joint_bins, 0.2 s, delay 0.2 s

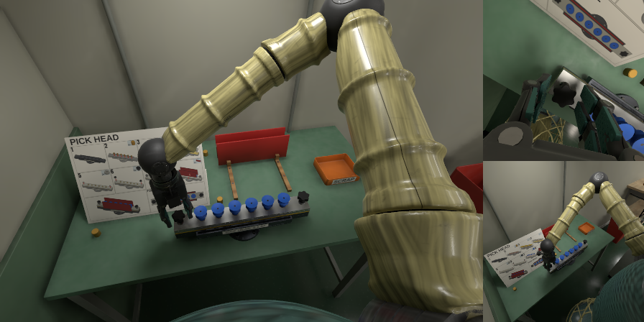R joints 115 24 54 123 98 58 82, 564 -2 976, 0 0 -100, 11 -99 0, 51. Torso joints 723. Base. Head -22 44. Camera 126 -31 1576, 67 -27 -70, -38 -93 0

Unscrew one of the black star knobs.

131 126 124 128 130 124 200 116 129 128 128 128 128 128
